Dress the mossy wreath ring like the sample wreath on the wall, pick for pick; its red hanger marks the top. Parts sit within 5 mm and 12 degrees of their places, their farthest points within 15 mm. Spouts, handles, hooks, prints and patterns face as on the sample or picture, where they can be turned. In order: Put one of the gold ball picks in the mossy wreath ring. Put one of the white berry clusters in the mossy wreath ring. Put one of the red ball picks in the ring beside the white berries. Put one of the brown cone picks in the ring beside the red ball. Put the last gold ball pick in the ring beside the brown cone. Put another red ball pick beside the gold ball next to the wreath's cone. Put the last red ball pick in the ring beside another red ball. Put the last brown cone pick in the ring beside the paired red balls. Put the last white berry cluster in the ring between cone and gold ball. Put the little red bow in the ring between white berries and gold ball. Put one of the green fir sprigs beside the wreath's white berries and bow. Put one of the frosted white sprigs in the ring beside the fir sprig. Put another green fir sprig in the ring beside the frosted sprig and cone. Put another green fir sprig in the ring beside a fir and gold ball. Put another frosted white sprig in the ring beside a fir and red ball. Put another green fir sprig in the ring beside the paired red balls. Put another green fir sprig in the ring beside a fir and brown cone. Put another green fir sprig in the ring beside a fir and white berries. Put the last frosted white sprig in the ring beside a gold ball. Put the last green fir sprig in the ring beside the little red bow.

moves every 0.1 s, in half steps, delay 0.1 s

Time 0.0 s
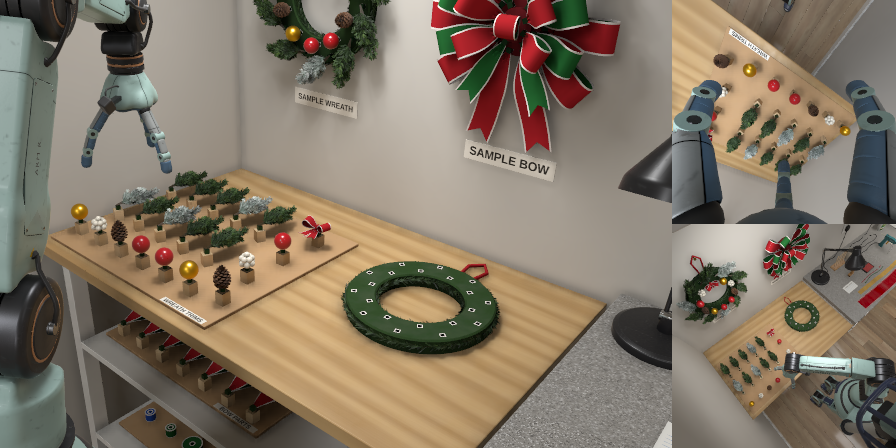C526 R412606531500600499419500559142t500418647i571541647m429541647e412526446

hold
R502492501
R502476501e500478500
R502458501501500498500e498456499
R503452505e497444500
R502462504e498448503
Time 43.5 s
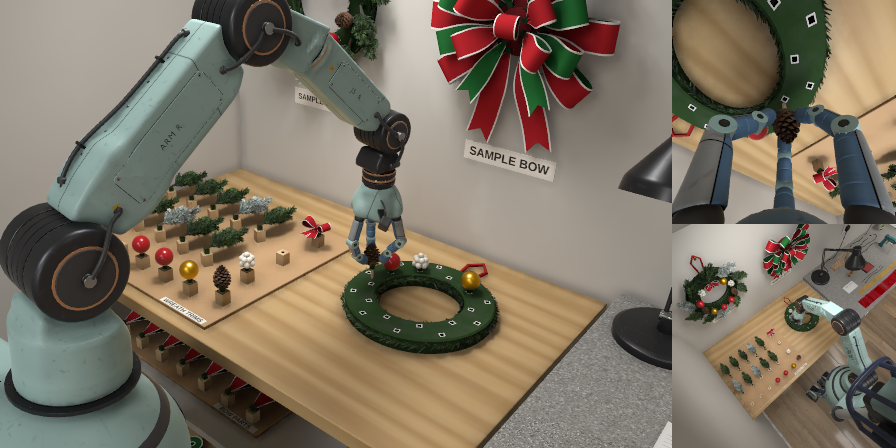C526 R520651528499600505409497541026t500481645i519512646m482511645e469537476

R499516504
R499518504
R500524500
R501528498t500525486i466480475
R500530500
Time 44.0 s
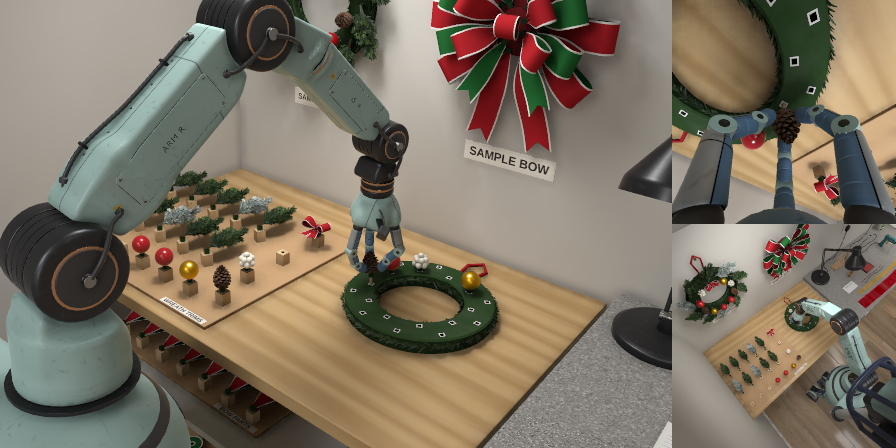C526 R520656528499600505409497541026t500481645i519512646m482511645e471539477

R500530500
R500528500
R499524502
Rt500526484i467481476m532481476
R499520502497500500500
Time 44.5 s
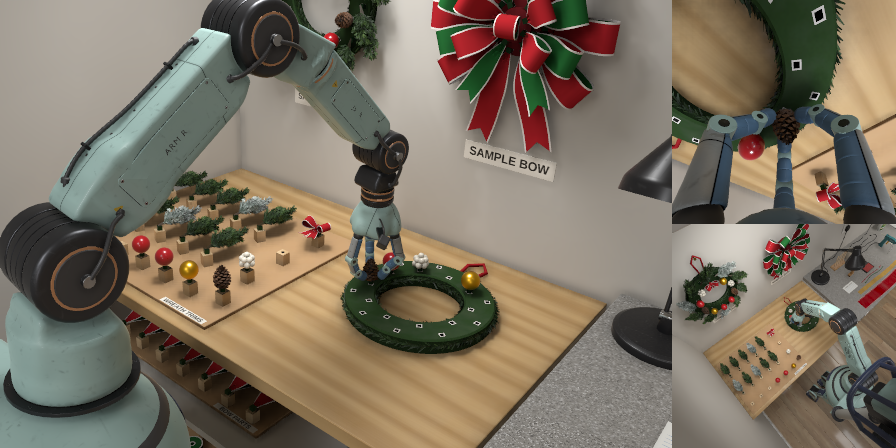C526 R520659528499600506409497541026t500481645i519511645m482511645e472541478

hold
hold
R499516502t500521489i474485484m525486484
R499512502t500507497i490494496m510495496
R499506502t500499500i501500500m499500500
R497496500t500497500i502501500m498501500
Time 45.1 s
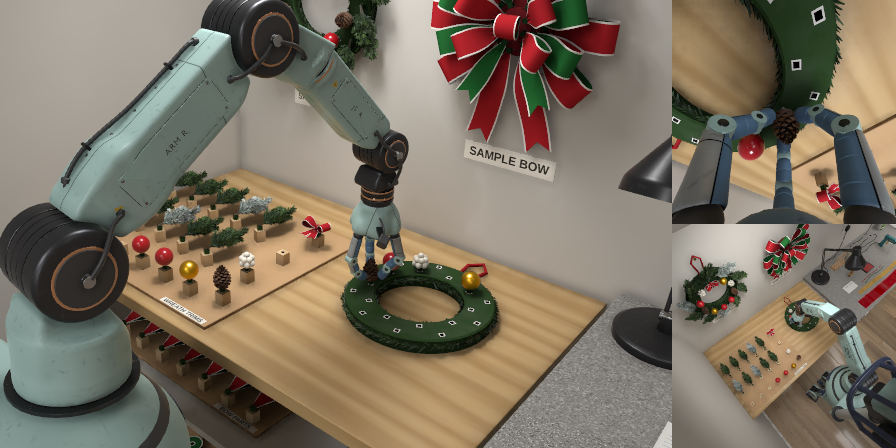C526 R520659528499600505409497541027t500480645i519511645m481511645e472541478

R497476500t500496500i503503500m496502500
R496452499t500491500i507505500m493505500
R477434497500498500500t500491501i506504501m494504501
R450430496500496500500t500494501i504502501
R414450496500492500500m498501501
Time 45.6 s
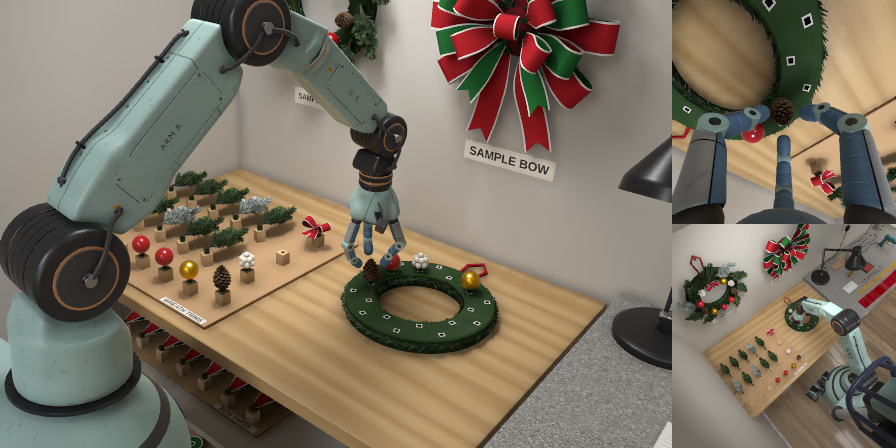C526 R519652528499600505409497541040t500473646i524514646m476514645e467536475

R388476493500490500500
R377492492500488500500
R369498491500484503500
R369500491500484503500
R369502491499484502500
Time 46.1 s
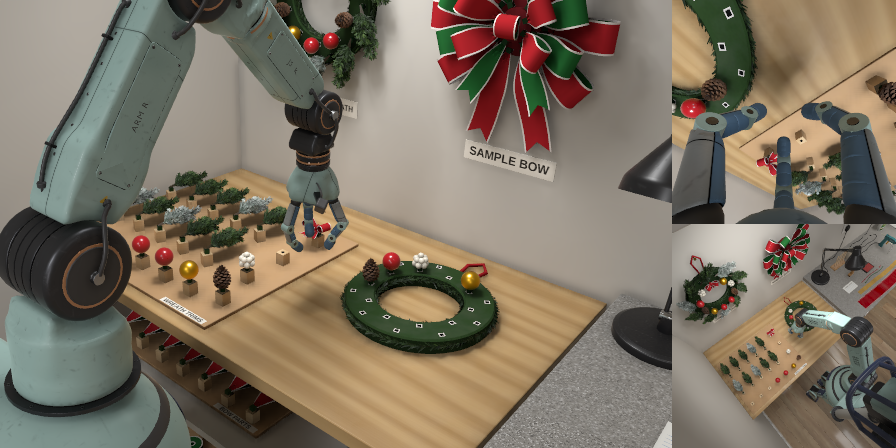C526 R488643526499600505405498531046t500469647i527516646m473515646e450522469

R369502491499484502500
R371502492500484503500
R374504492500486503500
R374508492500486503500
R397514495500490503500
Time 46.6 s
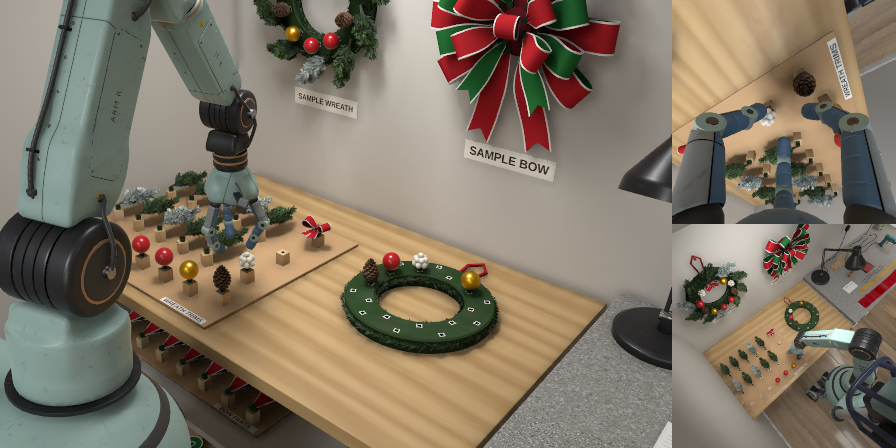C526 R452643523499600505401498517046t500469647i527516646m473515646e435516464

R421518496500494500500
R458516498
R486510499500498503500
R499504502
hold
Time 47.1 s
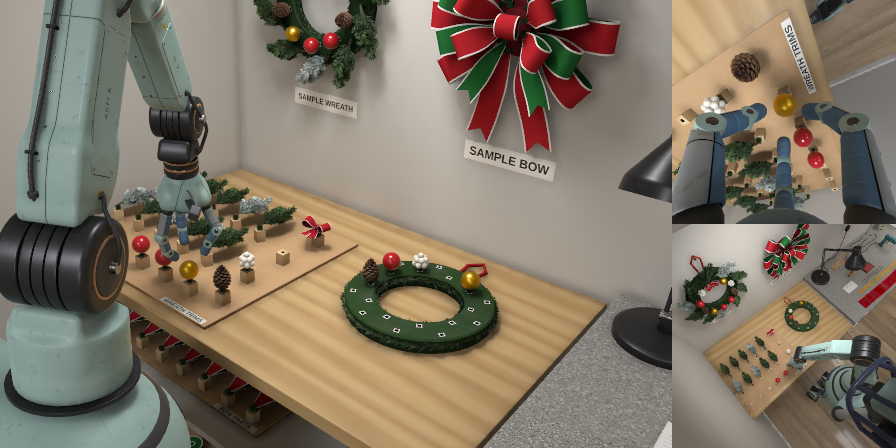C526 R434646522499600505401498511046t500469647i527516646m473515646e429515465

hold
hold
hold
R499514502
R499530502500502500500
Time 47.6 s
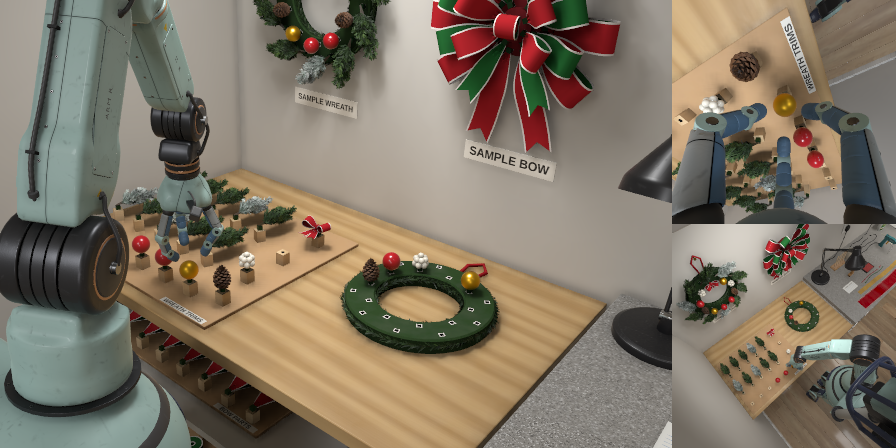C526 R434647522498600505401497511046t500469647i527516646m473515646e429515465

R499538502
R499536502t500505500i496498500m504498500
R497530500
R498522499t500505500i496498500
R500512500t500505500i496498500m504498500
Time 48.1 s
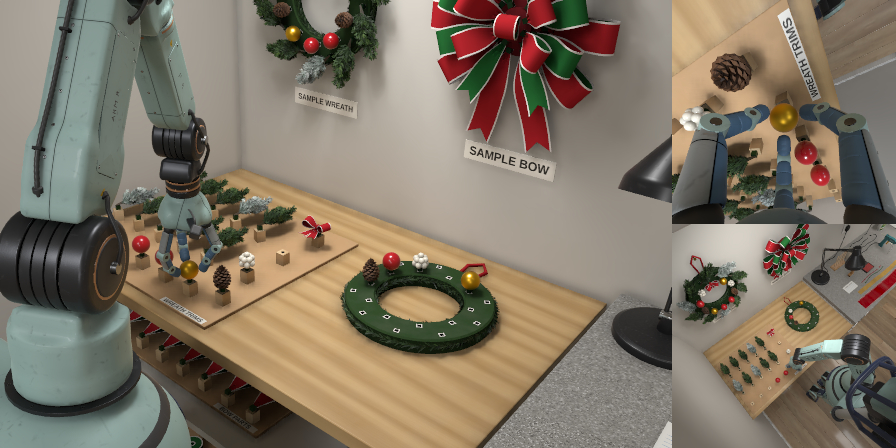C526 R434656522498600505401497512039t500473646i524514646m476514646e430519472

Rt500505500i496498500m504498500
R500502500t500505500i496498500
Rt500499500i501500500m504498500
Rt500505498i494496497m505497498
Rt500517492i480487489m519489490
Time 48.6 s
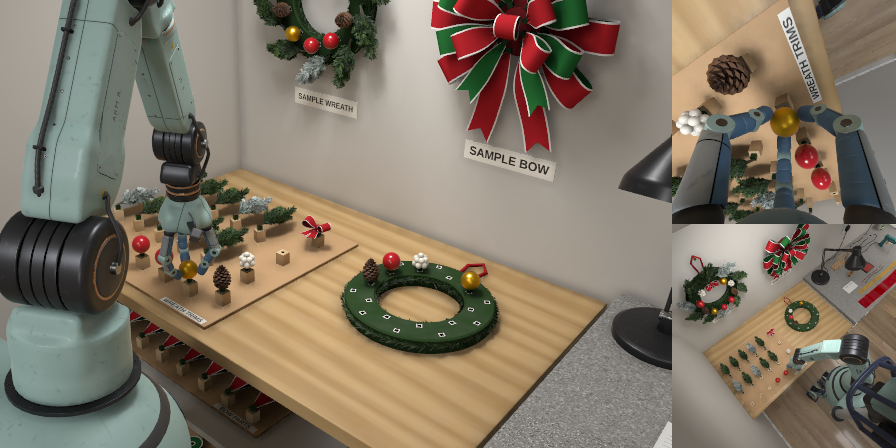C526 R434657522498600505401497512033t500476647i522514647m479512647e430520474

R500498500t500523489i473484484m525486485
R500482500
R500462500
R507442498
R518430496m523486486
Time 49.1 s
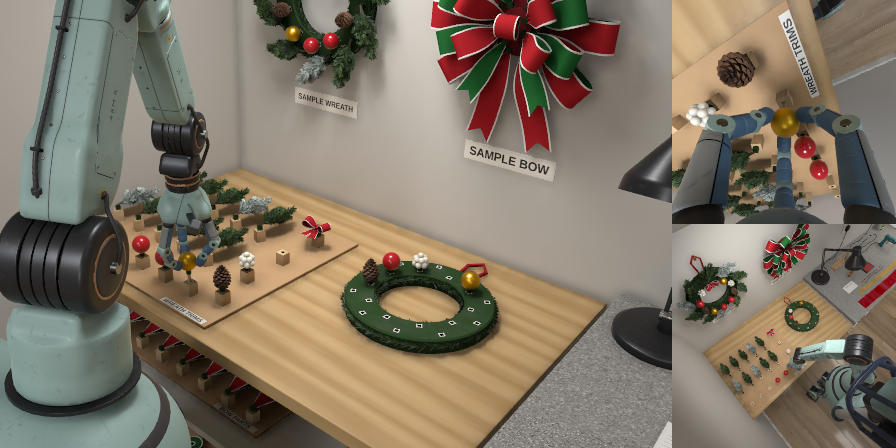C526 R434651522498600505401497512028t500479646i520513646m481511646e430518470

R546436493500496500500
R577452492500492500500t500523488i472483482m526484483
R603472489498490499500t500525486i470481479m529483479
R618490486498488499500t500528484i467479476m532481476
R624500485498486499500
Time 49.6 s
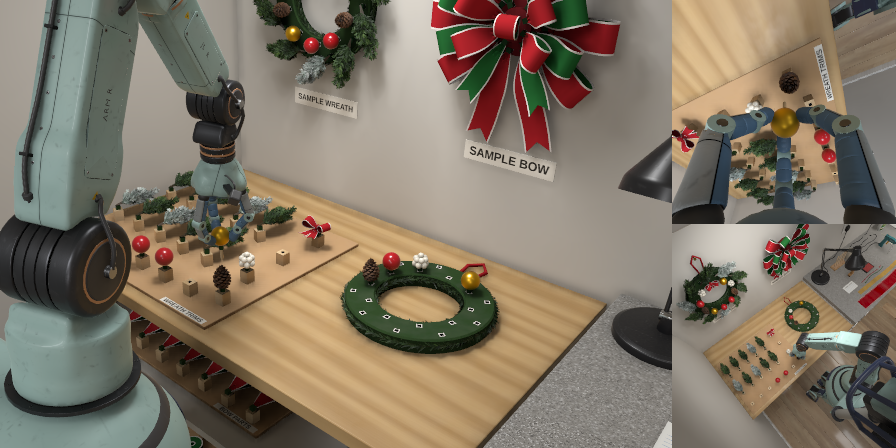C526 R453638520497600505400497505028t500479646i520512646m481511645e433513459

R626502485498484499500m532482477
R626502485498484499500
R626502485500484497500
R626504485500484497500
R622508487500484497500
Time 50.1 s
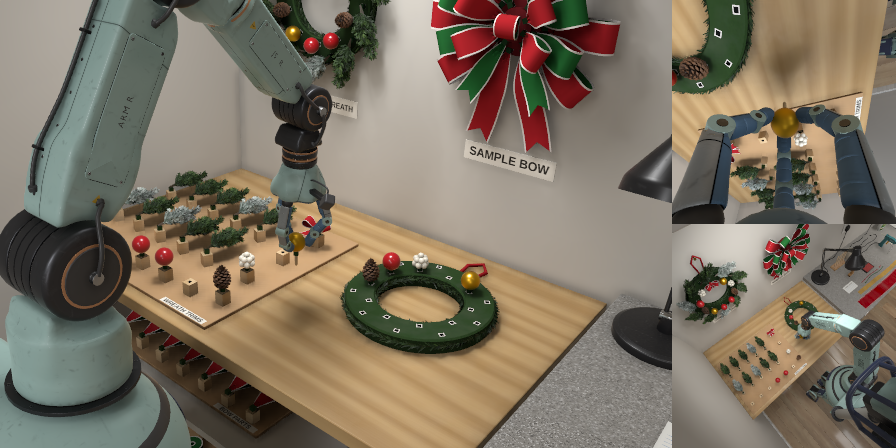C526 R488638516496600504401496490028t500479646i520512646m482511645e447518462

R620522487500486497500
R611534488500490497500
R577546492500494497500
R541552497500496497500
R516538500
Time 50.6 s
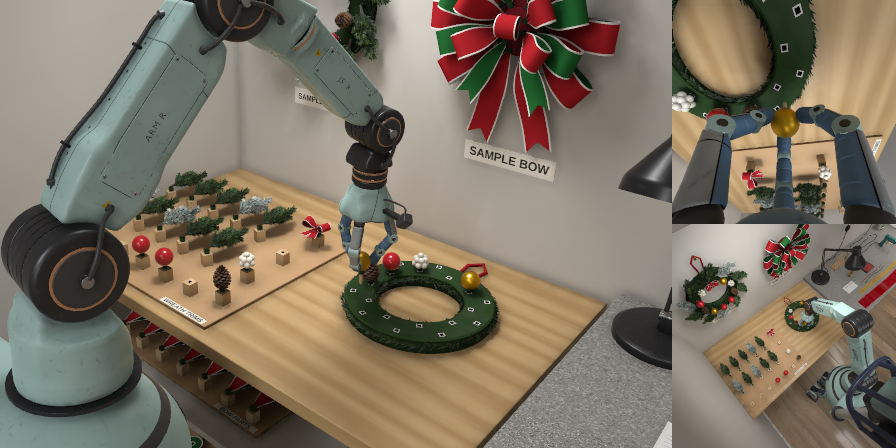C526 R515646513496600504402497480027t500479646i520512646m482511645e464528467

R503518500t500525486i470481479m529483480
R500506500t500519491i476484486m523487487
R500502500500500500500
hold
Rt500520490m523487486
hold
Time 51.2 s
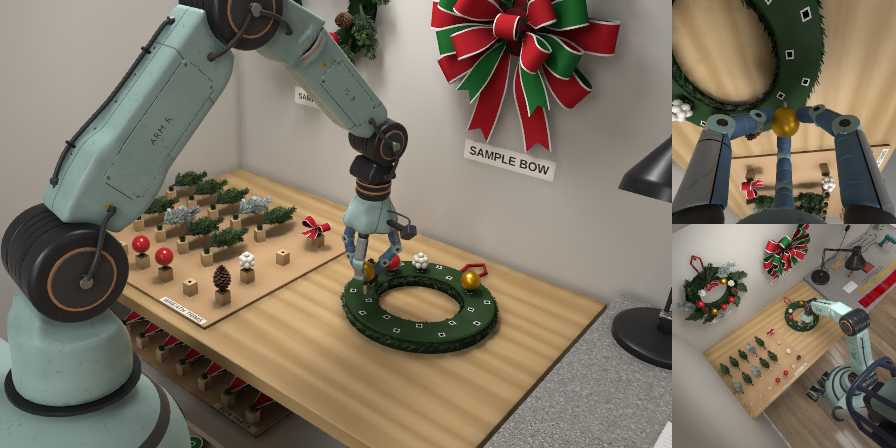C526 R516650513497600504402497480028t500479646i520512646m481511645e467531468

hold
R503502500
R507502498
R510504497
R510504497
R508506499
R504508501
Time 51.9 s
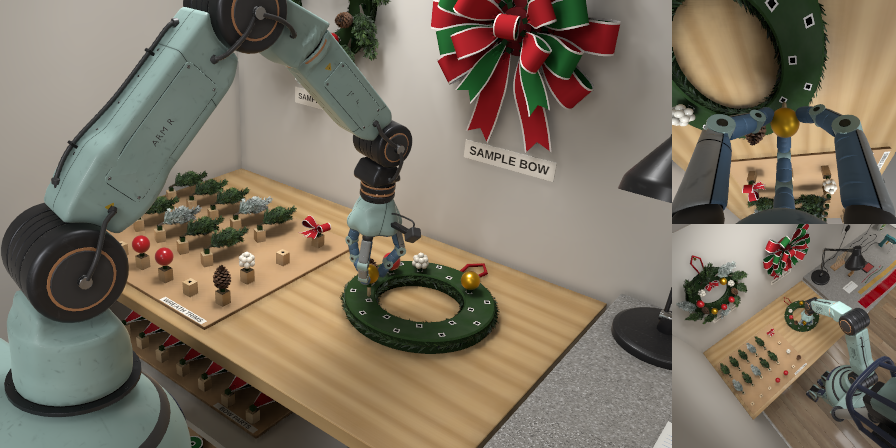C526 R518651513497600504402497480028t500479646i520512646m481511645e468532468

R498512503
R496516505
R498520503
R500522500
R501524498t500521489i474483484m524486485
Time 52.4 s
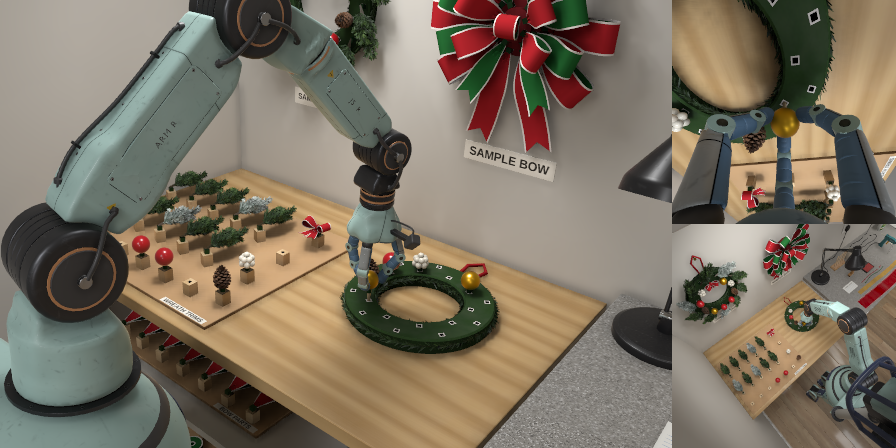C526 R518655513497600504402497480028t500479646i520512646m481511645e469533470

R501528498t500524487i471481481m527484482
R500528500t500526485i468480477m530482478
R500524500t500528484i467479476m531482477
R500516500
Rm531482478
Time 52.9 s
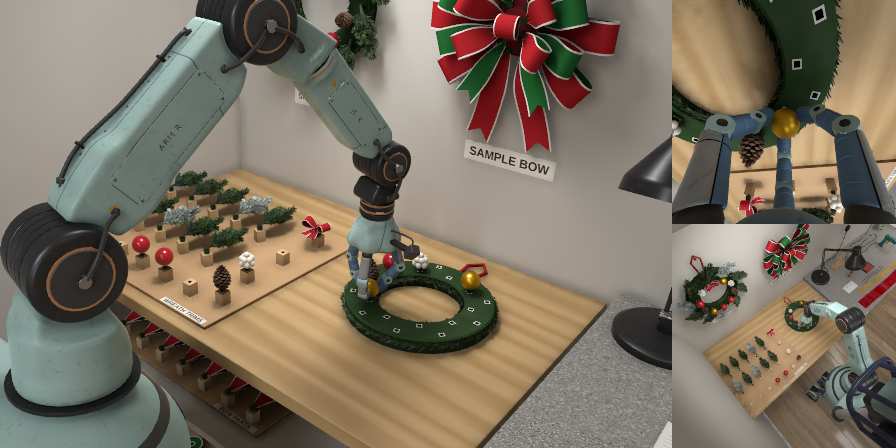C526 R518659513497600504402498480027t500479645i520512645m482511644e471536471

R500514500500500500500
hold
Rt500521489i474484484m525486485
R500512500t500507497i490494496m509495496
R500508500t500499500i501500500m499500500
R500504500t500497500i502501500m498501500
R498496499t500496500i504502500m497502500
R497476500t500492500i506503500m494504501
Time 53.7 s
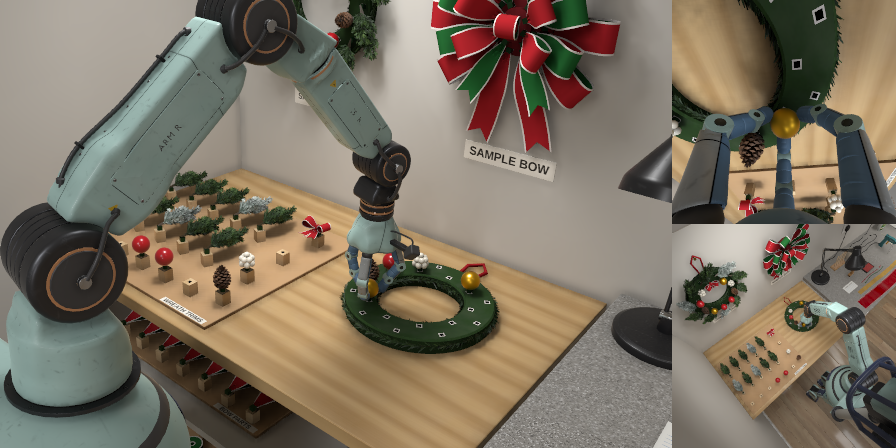C526 R518659513497600504402498480032t500477646i522513646m480512645e471536471

R490454503500504500500t500491500i506503500m492505501
R464448510500514500500t500494501i503502501m495503502
R434452519500524500500t500498501i501500501
R404464528497536500500
R383476535497548500500t500501500
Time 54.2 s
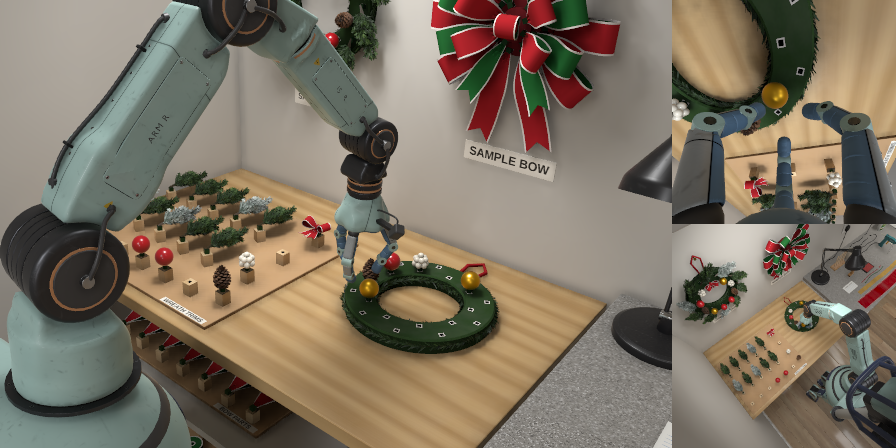C526 R510649515498600505401498490048t500468647i528516646m473516647e463528468

R377488536499556502500
R376494537500562503500
R376498537500566503500
R376500537500568503500
R375500536499568502500
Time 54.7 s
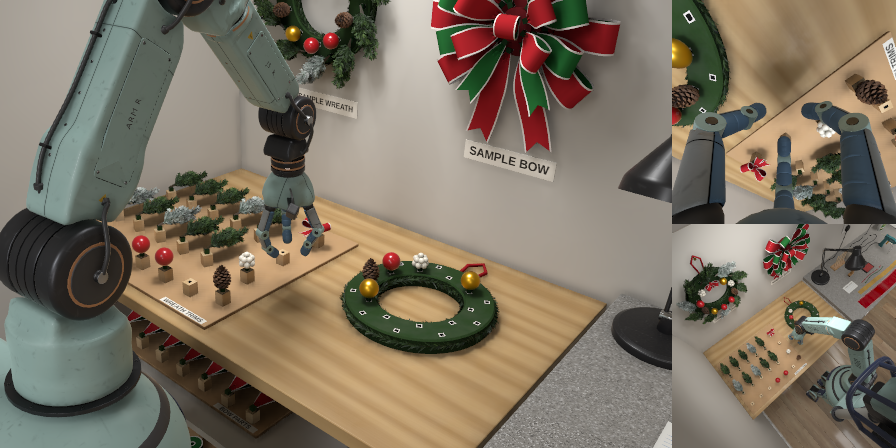C526 R477645525500600504409499542047t500468647i527516647m473516647e446521469

R373500538502570501500
R375500539502570501500
R376500537500568503500
R376502537502566501500
R376502537503564502500
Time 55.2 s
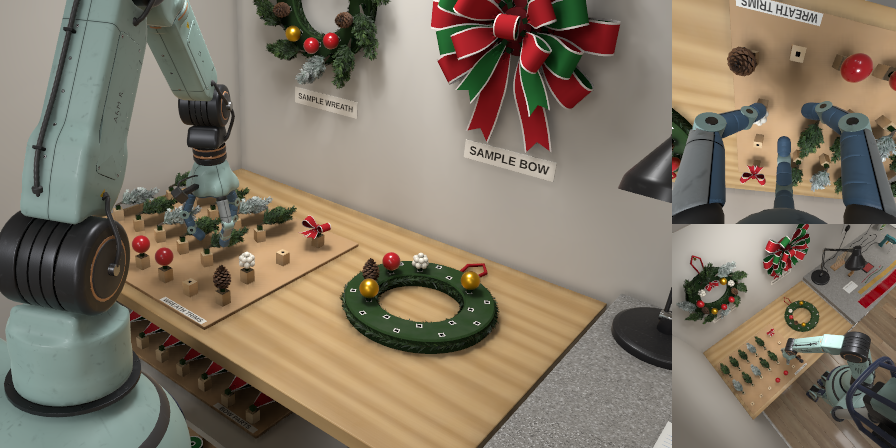C526 R443645535503600502454499589047t500468647i527516647m473516647e431520473

R376504537503558502500
R379504537502552501500
R401506532502540501500
R427506524502528501500
R459504513500516503500
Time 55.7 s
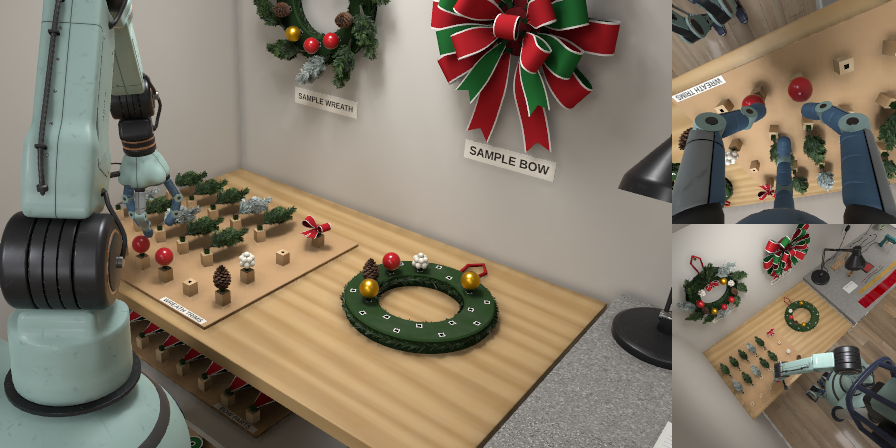C526 R411646544506600502504498600047t500468647i527516647m473516647e418523480

R483504505
R497502500502500501500
R500502500
hold
hold
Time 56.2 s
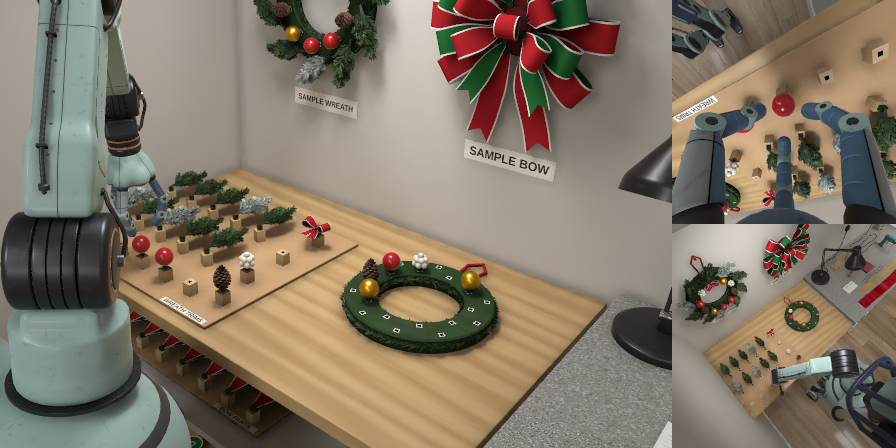C526 R405647546505600502511497599047t500468647i527516647m473516647e415524482

hold
R500514500
R503528500
R503536500
R501536498t500505500i495498500m505497500
R501530498
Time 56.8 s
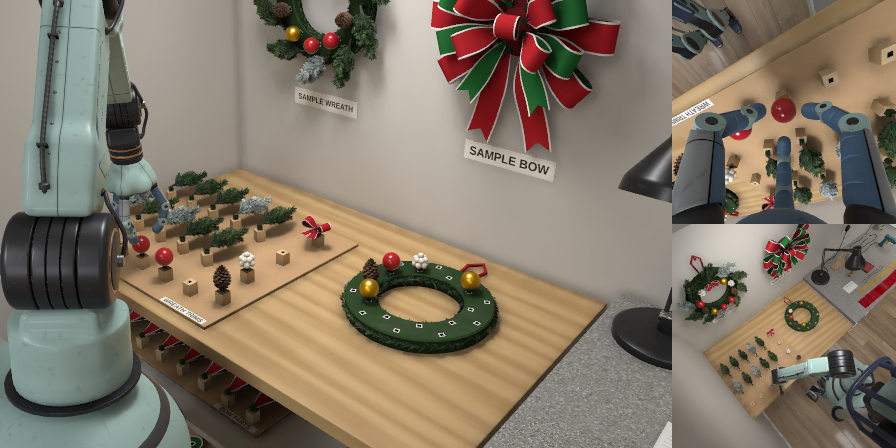C526 R406652546505600502511497599047t500468647i527516647m473516647e415527485

R500522500t500505500i495497500m505497500
R500512500t500505500i495497500m505497500
R500504500t500505500i496497500m505497500
Rt500505500i495497500m505497500
Rt500505498i493496497m508495497
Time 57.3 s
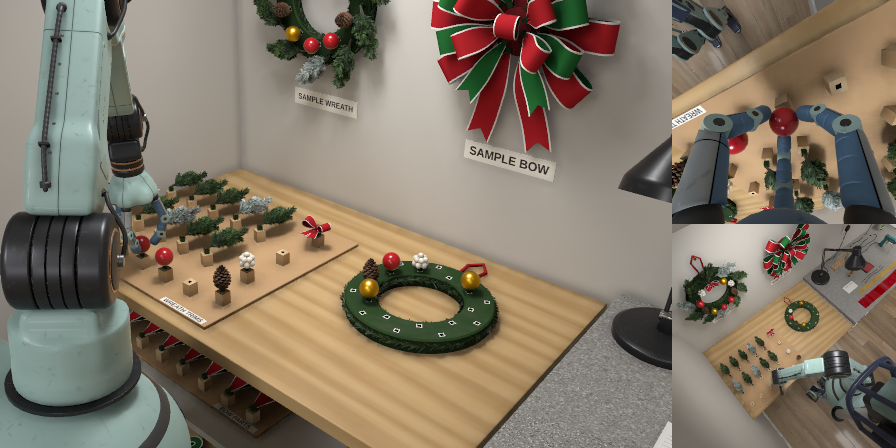C526 R406657546505600502511497599033t500475647i521513647m479512647e415529487

Rt500516492i479488488m521488487
Rt500526485i468481476m533481476
R500498500t500529484i465480474m535480473
R500482500i466481475m533481475
R501464498t500527485i467481476
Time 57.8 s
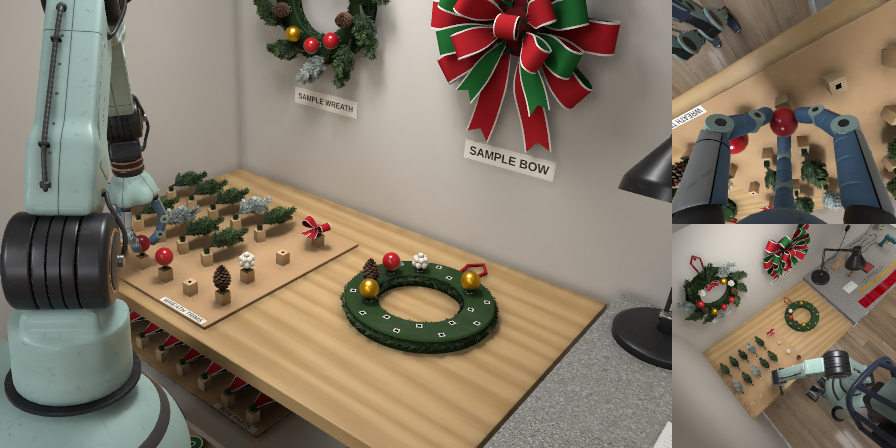C526 R406656546505600502511497599028t500478646i519511646m482511646e415529487

R509448495500502500500
R524440489500506500500
R557442476499518502500
R590452464499528502500
R607468457500536500500
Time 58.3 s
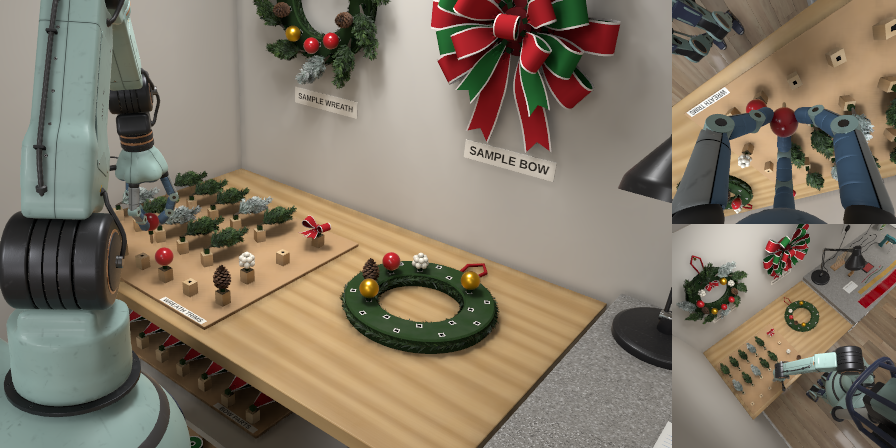C526 R415642542504600502520497598027t500478645i519511646m482511646e419522478

R614480455500544500500
R614490455499548502500
R617496452499550502500
R617500452498552499500
R618500453498554499500
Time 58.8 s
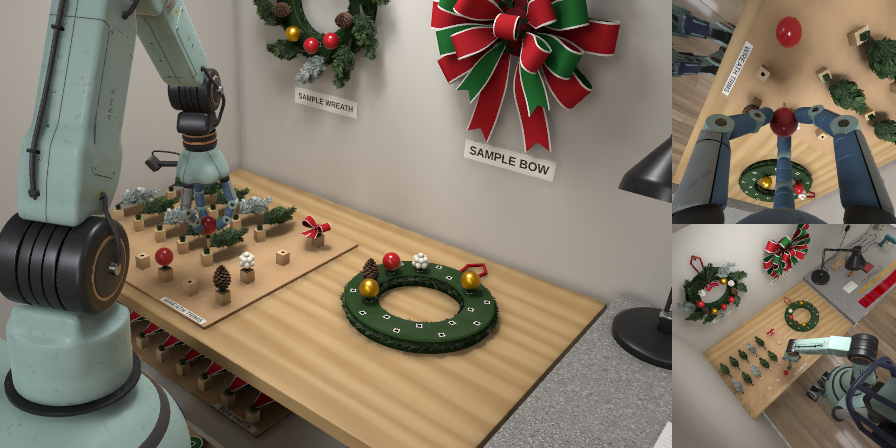C526 R446638530503600500559498581027t500478645i519511646m482511646e430516467

R617502452498554499500
R616502454498554499500
R616500454498554499500
R617500452498556499500
R617502455497554498500
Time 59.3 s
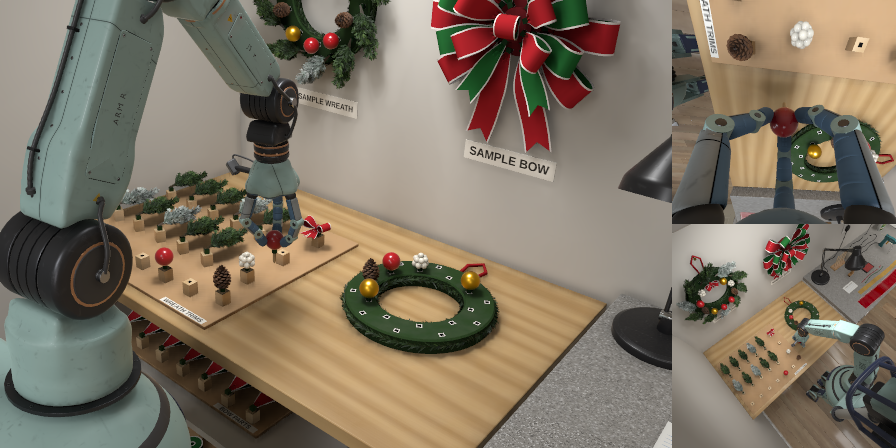C526 R478638516502600498592499540027t500478645i519511646m482511646e441516462

R617504455497550498500
R618508453498548496500
R616512454498546496500
R613522454500542497500
R603532459500536497500
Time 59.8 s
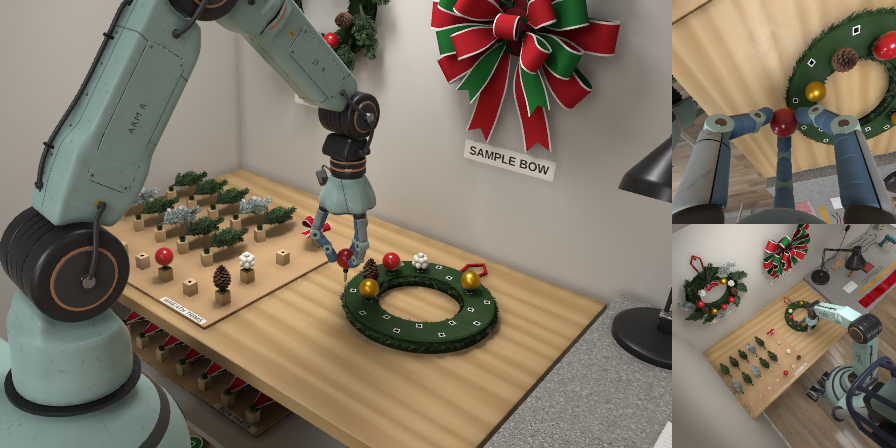C526 R510640503501600496600499495027t500478645i519511646m482511646e456521462

R578542472498524499500
R548548484498512499500
R521536493500506497500
R506516499
R500504500
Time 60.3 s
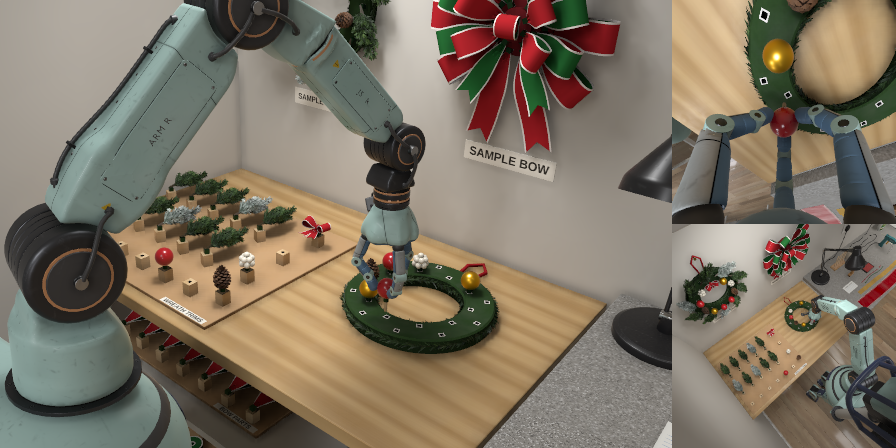C526 R525649498501600495598498478027t500478645i519511646m482511646e469529464

hold
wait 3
R500502503
R502502507
R503504510
R503506510503500500500
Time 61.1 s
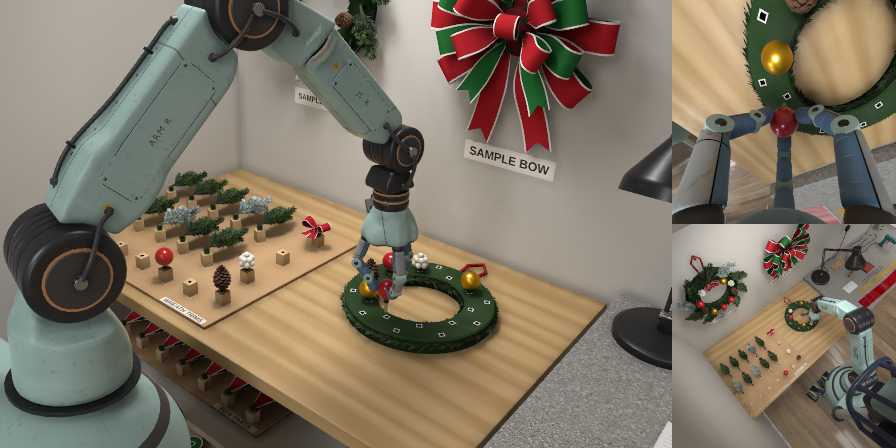C526 R525650498502600495598498478027t500478645i519511646m482511646e469530464

R502508507
R502510504
R501514498
R502516494
R502518497
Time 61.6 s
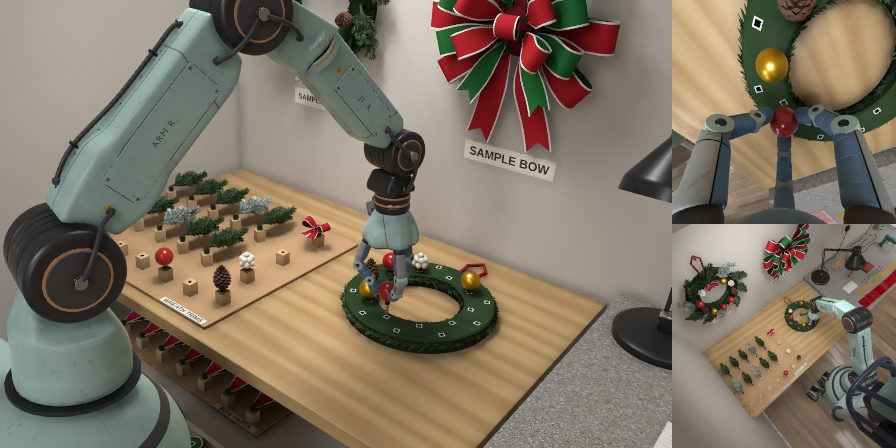C526 R525653500502600496598498478027t500478645i519511646m482511646e471531465

R500522500
R499526502i468480476
R500528500
R502528501
R500526500
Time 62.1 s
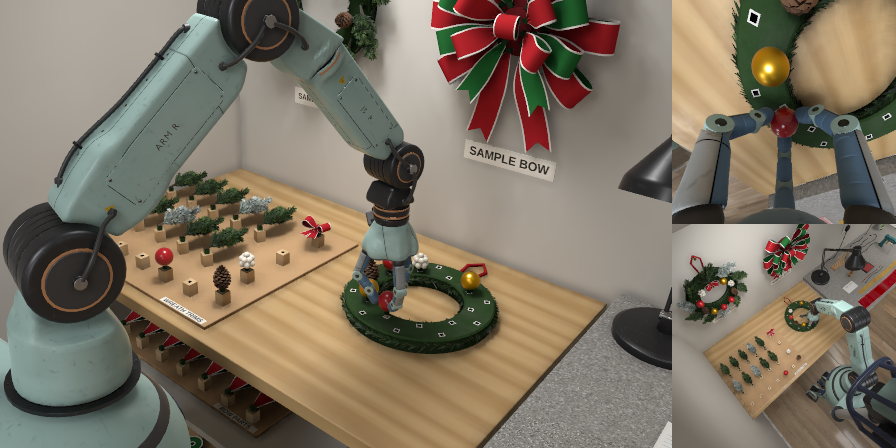C526 R526658500502600497598498478027t500478645i519511646m482511646e473534467

R500518500
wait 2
R500512500t500514494i482489490m518489490
R500510500t500501500i499500500m501500500
R500504500t500498500i502501500m498501500
R500496500t500496500i503502500m497502500
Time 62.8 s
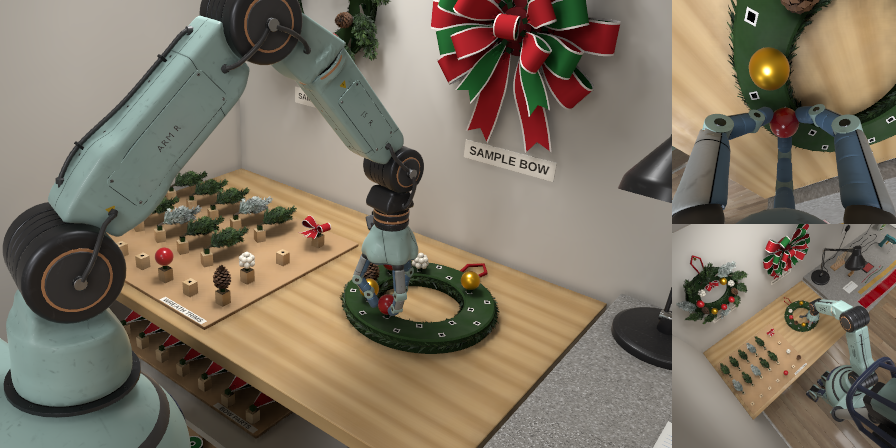C526 R526659500502600497598498478030t500477646i520512646m481512646e473535467

R500478500t500493500i505503500m494503500
R493458502t500492500i506503500m493503500
R469450511500498500500t500495501m494502501
R440454518500494500500i503501501
R412466527500492500500
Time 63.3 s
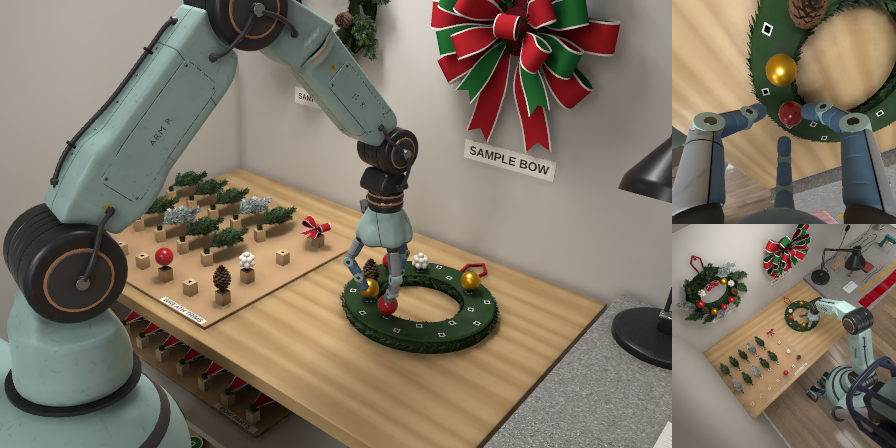C526 R521650501502600497598498480046t500469646i527516646m474516646e469530465

R393476535499490502500
R386486538499490502500
R383492538500488500500
R381496538500488503500
R383500538500488503500
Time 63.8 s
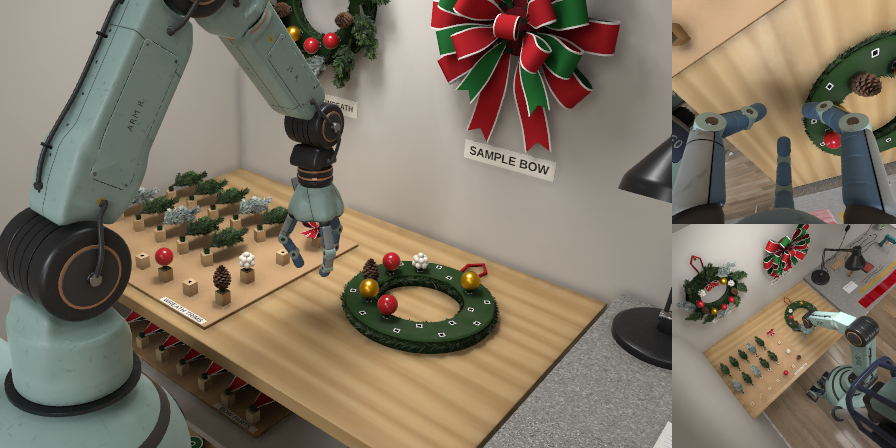C526 R491645511503600496599497490047t500469646i528516647m473516647e452521465

R383502538499486502500
R382500539499486502500
R384500541500486503500
R384500541500486503500
R382502539500488503500
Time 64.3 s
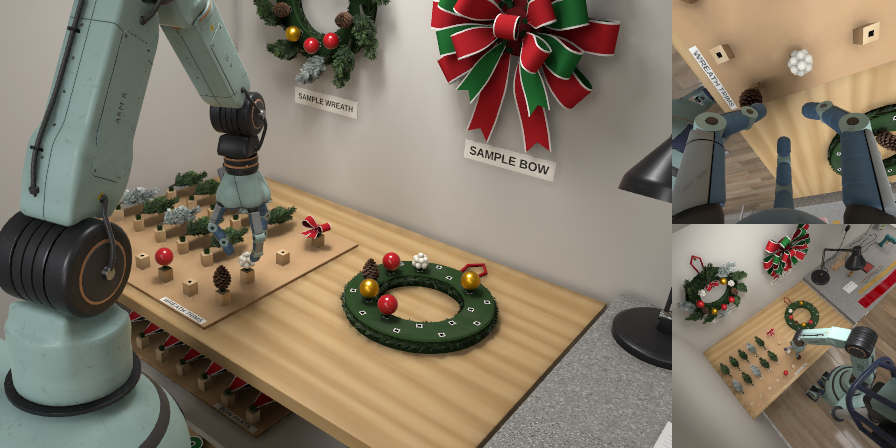C526 R458645521503600496600497503047t500469646i528516647m473516647e438518467

R383502538502488501500
R386502538502488501500
R389504537499490502500
R410506531499494502500
R430506524500496503500
